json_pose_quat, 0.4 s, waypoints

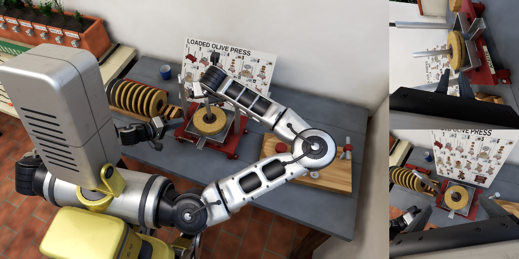R 460 -171 342, 54 20 -82, 35 -94 0, 110. L 455 -36 154, 67 -67 -31, -3 39 -92, 22. Base. Camera -142 -334 999, 55 22 -81, 25 -96 -9
{"right": {"position": [0.460, -0.171, 0.342], "rotation": [0.054, -0.939, -0.168, -0.297], "gripper": 0.110}, "left": {"position": [0.455, -0.036, 0.154], "rotation": [0.292, -0.212, 0.780, -0.511], "gripper": 0.022}, "base": [0.000, 0.000, 0.000]}

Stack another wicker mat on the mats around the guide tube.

{"left": {"position": [0.474, 0.023, 0.168], "rotation": [0.323, -0.107, 0.874, -0.348]}}
